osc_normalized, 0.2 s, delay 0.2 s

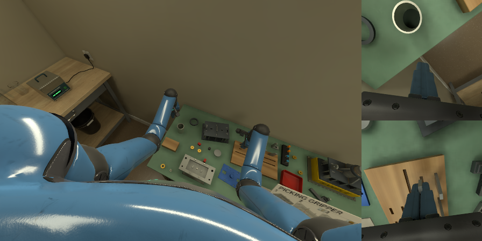R 510 -306 76, 0 0 -100, 99 -12 0, 6. L 592 216 119, 0 0 -100, -50 86 0, 0. Base. Camera 97 18 902, 51 14 -85, 27 -96 0

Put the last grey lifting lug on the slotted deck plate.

[0.043, 0.067, 0.063, 0.000, -0.003, 0.238, 1.00, 0.000, 0.000, 0.000, 0.000, 0.000, 0.000, 1.00, 0.000, 0.000, 0.000]
